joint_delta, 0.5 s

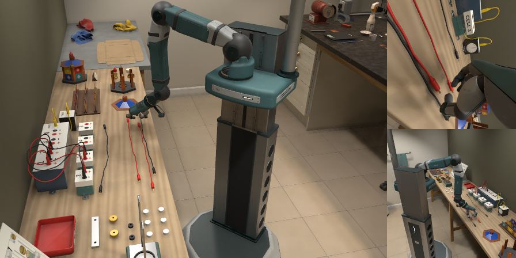R joints 82 67 116 -52 -48, 111 -498 31, -40 -39 -83, 70 -72 0, 10, tips 18 29 107, 18 65 108, 6 43 74. Torso joints 828. Base. Camera 1353 645 947, -72 -47 -50, -55 83 1

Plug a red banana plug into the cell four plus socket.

R490517494490500501t500499500i500500500m500500500 B500500500
